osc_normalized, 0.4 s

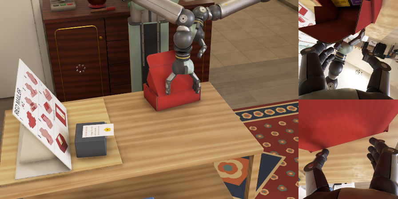R 627 5 91, 0 0 -100, -1 100 0, 104, tips 0 -62 145, 23 60 147, 0 60 147, -23 60 147. L 498 72 207, 79 -43 -44, 32 90 -31, 74, tips 0 47 145, 23 -45 146, 0 -45 147, -23 -45 146. Base. Camera 2075 -401 934, -85 15 -51, 19 98 -2

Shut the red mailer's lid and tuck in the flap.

[-0.046, 0.007, 0.034, 0.000, -0.006, 0.065, -0.67, 0.000, -0.006, -0.001, 0.000, 0.000, 0.000, 0.000, 0.000, 0.000, 0.000, 0.000, 0.000, 0.000, 0.000, 0.000, 0.000, 0.000, 0.000, -0.18, 0.000, 0.000, 0.000, 0.000, 0.000, 0.000, 0.000, 0.000, 0.000, 0.000, 0.000, 0.000, 0.000, 0.000, 0.000]
